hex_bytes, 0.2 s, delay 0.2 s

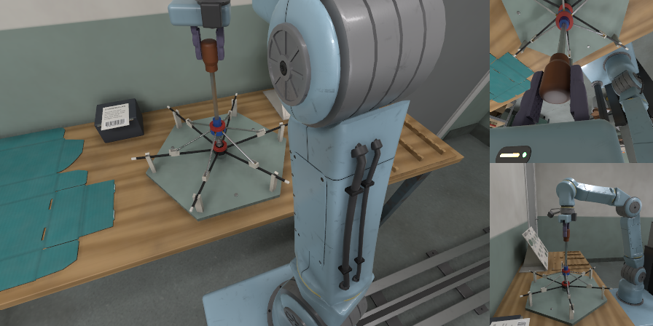R -54 207 479, 0 100 0, 100 0 -4, 32. Base. Camera 1267, 0 75 66, 100 0 0

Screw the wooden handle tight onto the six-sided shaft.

84080E7FF7E67FE4DA656800800800
